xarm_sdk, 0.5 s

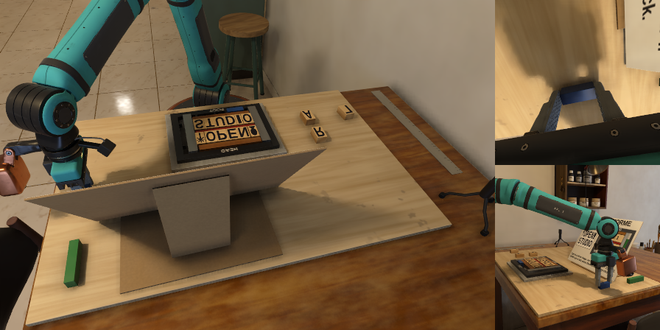R 785 -175 38, 0 0 -100, 94 34 0, 49. Camera 1215 202 593, -70 -2 -71, -6 100 3
arm.set_servo_cartesian([784.9, -174.6, 37.6, -179.9, -0.1, 109.8])
arm.set_gripper_position(380)

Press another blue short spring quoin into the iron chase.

arm.set_servo_cartesian([783.0, -173.1, 69.1, -179.9, -0.1, 110.8])
arm.set_gripper_position(262)
